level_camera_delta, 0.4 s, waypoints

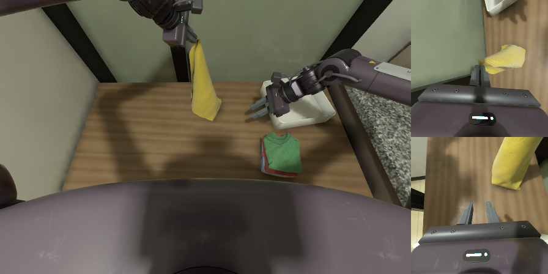R 187 532 366, -62 78 2, 2 0 100, 30. L -42 344 521, 39 78 49, -15 58 -80, 2. Base. Head 0 64. Camera 723, 0 90 43, 100 0 0

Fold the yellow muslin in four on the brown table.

R504493496500500494496 L497529467499498502498 B500500500
